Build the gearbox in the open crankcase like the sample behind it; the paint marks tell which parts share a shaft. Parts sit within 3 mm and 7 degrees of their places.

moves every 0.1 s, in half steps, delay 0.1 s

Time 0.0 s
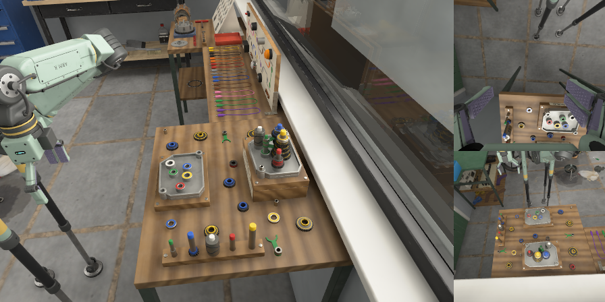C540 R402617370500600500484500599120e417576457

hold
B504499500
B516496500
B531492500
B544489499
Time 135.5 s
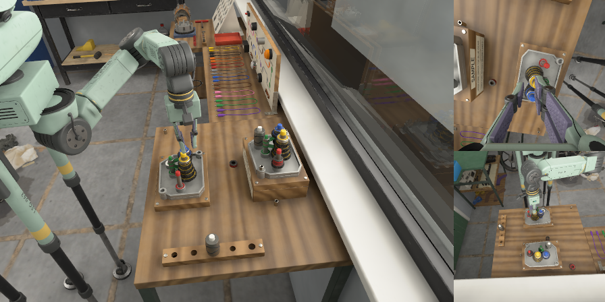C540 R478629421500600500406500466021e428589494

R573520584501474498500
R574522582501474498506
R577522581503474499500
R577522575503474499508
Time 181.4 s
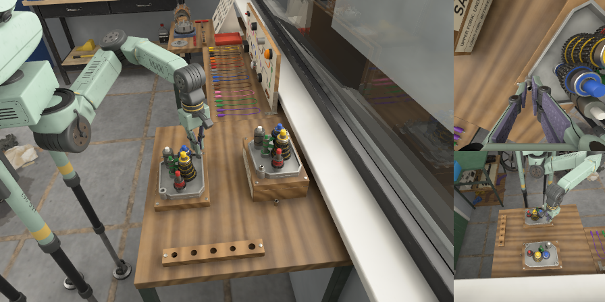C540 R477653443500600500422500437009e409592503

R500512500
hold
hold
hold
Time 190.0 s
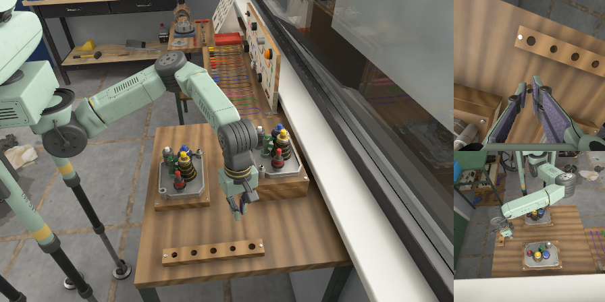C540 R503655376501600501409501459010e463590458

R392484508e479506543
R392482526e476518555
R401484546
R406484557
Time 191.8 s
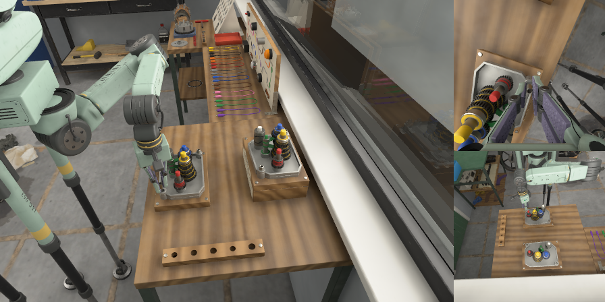C540 R453651399500600500409500459010e439592488

R500510500
R501510498
R501510498
R500508500
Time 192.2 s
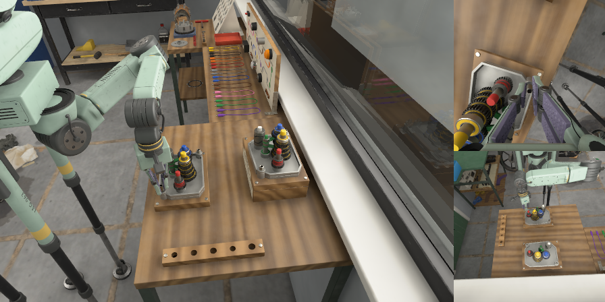C540 R454653399500600500409500459010e440592488

R500508500
R500508500
hold
hold
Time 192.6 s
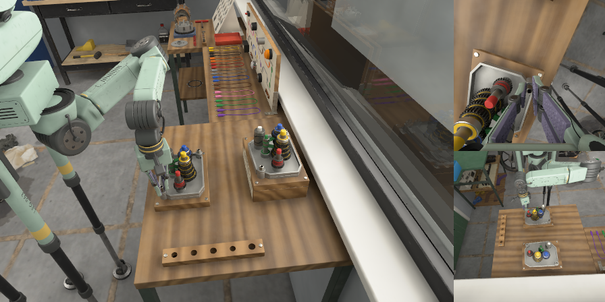C540 R453654399500600500409500459010e440592488

R500500500
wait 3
R500500500500500500510
R500500500500500500506
hold
hold
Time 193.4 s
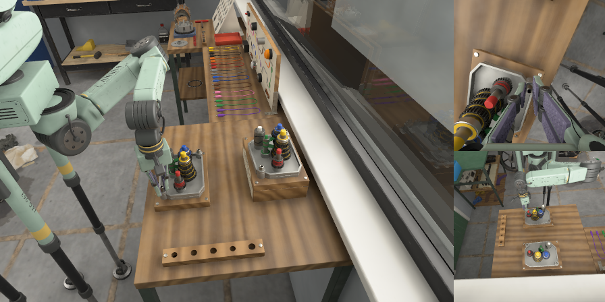C540 R453654399500600500409500459017e440593488

hold
R500494500
R500486500
R498486504
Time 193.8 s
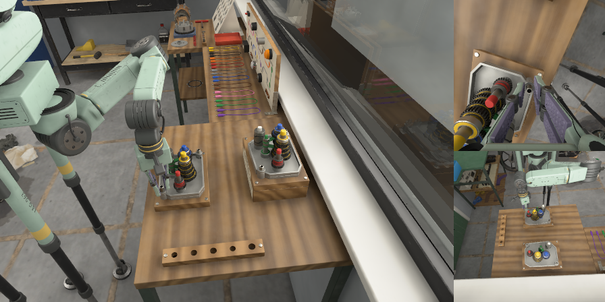C540 R453653399500600500409500459017e439592488

R496490509
R496496509
hold
R500500500
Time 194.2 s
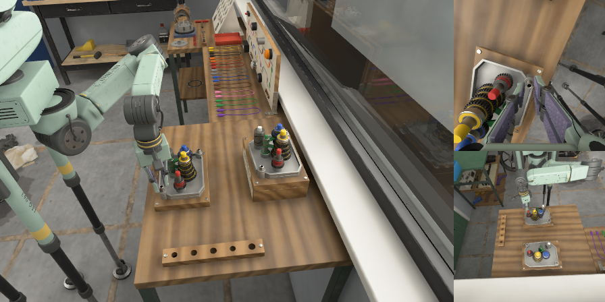C540 R453651401500600500409500459017e438592489

R501500498500500500490
hold
R500500500
hold
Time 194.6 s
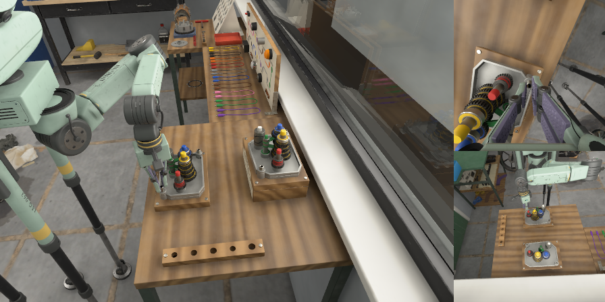C540 R453651400500600500409500459003e438592489

hold
R500504500
R500510500
R500514500
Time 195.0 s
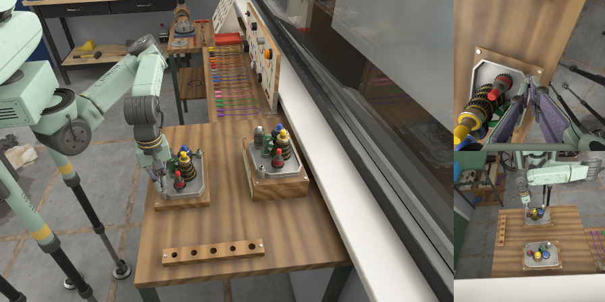C540 R453652401500600500409500459003e438592489

R500516500500500500497
R500520500
R500522500
R500526500
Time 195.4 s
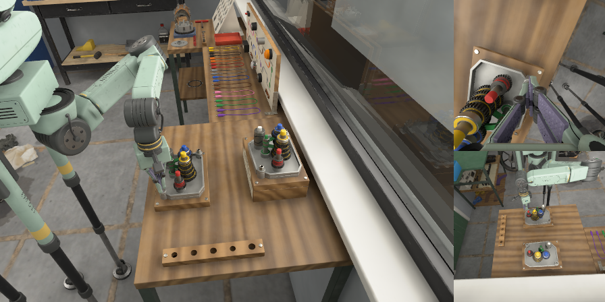C540 R453654400500600500409500459000e438593489

R502528501
R502530501
hold
hold
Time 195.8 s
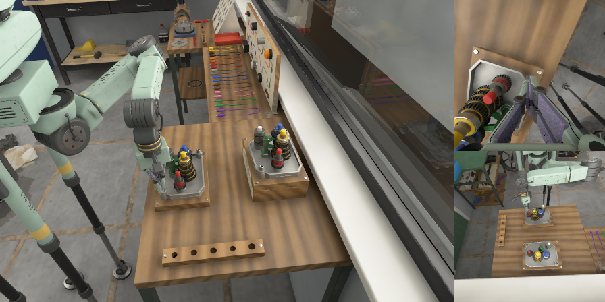C540 R453654400501600500409501459000e438593489

R502490501499500502503
R504452500
R511414496
R518400491500500500540
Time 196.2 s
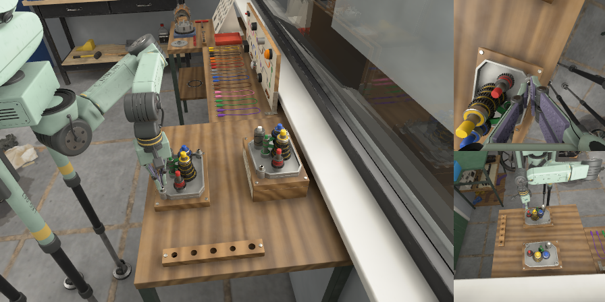C540 R454644400500600500409500459008e437589489

R536406480
R556420471500500500540
R572436461500500500540
R580450458500502500540
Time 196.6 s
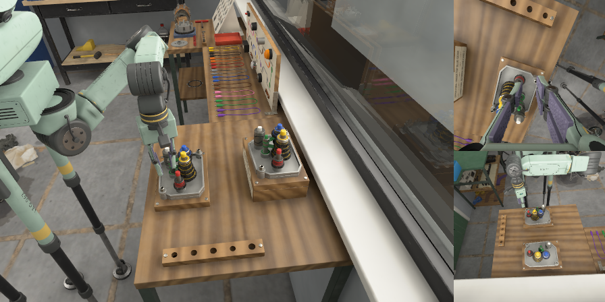C540 R465627394500600500409499459035e442581480

R576466461501502498540
R565480467501500498540
R547496476501500498537
R530506483
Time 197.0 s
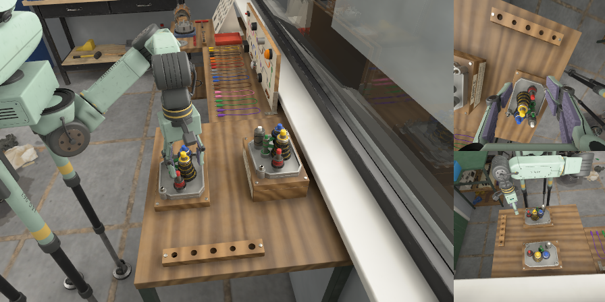C540 R479622387499600500408500460071e449579470

R515506492
hold
hold
hold
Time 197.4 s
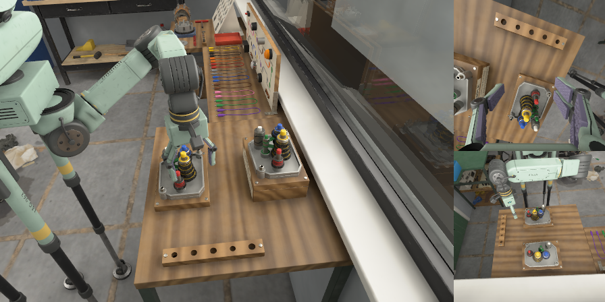C540 R481623386500600500408500460090e450579469

hold
hold
hold
hold
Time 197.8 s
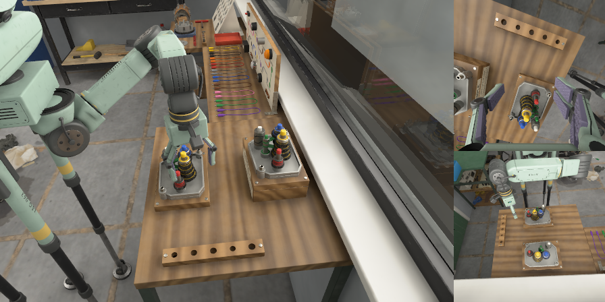C540 R481623386500600500408500460090e450579469

hold
hold
hold
hold
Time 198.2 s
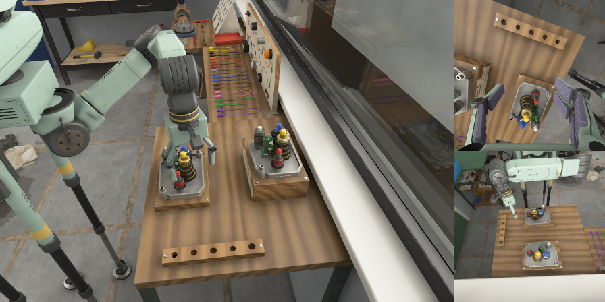C540 R481623386500600500408500460090e450579469

done
